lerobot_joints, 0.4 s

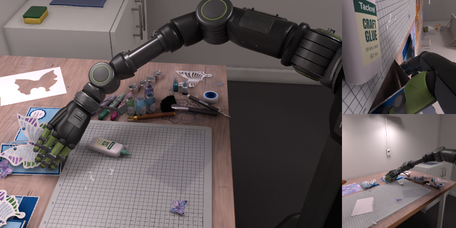R joints 122 77 30 67 -13 -23 -121, 564 -499 24, 50 -42 -75, 71 70 8, 83, tips 16 -2 113, 25 99 110, 6 102 114, -11 102 110, -29 97 91. Torso joints 650. Camera 780 186 676, -50 -59 -63, -76 65 0
{"j1.pos": 122.2, "j2.pos": 76.9, "j3.pos": 29.5, "j4.pos": 67.2, "j5.pos": -12.9, "j6.pos": -22.5, "j7.pos": -120.8, "grip.pos": 100, "thumb_x.pos": 16.1, "thumb_y.pos": -2.5, "thumb_z.pos": 113.3, "index_x.pos": 24.6, "index_y.pos": 98.9, "index_z.pos": 110.1, "middle_x.pos": 6.4, "middle_y.pos": 102.2, "middle_z.pos": 114.0, "ring_x.pos": -11.3, "ring_y.pos": 101.6, "ring_z.pos": 110.1, "little_x.pos": -29.2, "little_y.pos": 96.9, "little_z.pos": 91.2, "t1.pos": 650.4}

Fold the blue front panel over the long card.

{"j1.pos": 123.1, "j2.pos": 77.5, "j3.pos": 29.0, "j4.pos": 67.3, "j5.pos": -13.6, "j6.pos": -23.0, "j7.pos": -120.6, "grip.pos": 91, "thumb_x.pos": 16.5, "thumb_y.pos": 2.4, "thumb_z.pos": 113.3, "index_x.pos": 24.5, "index_y.pos": 94.9, "index_z.pos": 110.7, "middle_x.pos": 6.3, "middle_y.pos": 97.0, "middle_z.pos": 115.0, "ring_x.pos": -11.2, "ring_y.pos": 91.6, "ring_z.pos": 111.3, "little_x.pos": -28.4, "little_y.pos": 90.5, "little_z.pos": 94.5, "t1.pos": 650.4}
